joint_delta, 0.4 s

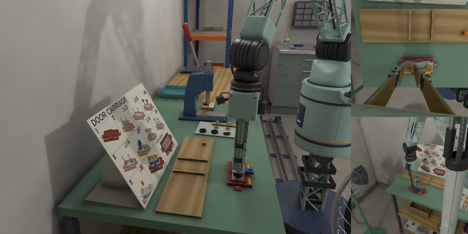R joints -57 46 103 0 32 64, 461 652 880, 0 0 -100, -14 -99 0, 33. Torso joints 145. Base. Camera 505 1465 1338, 19 -91 -36, -98 -20 -1

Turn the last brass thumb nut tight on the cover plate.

R500500500501499123500 B500500500
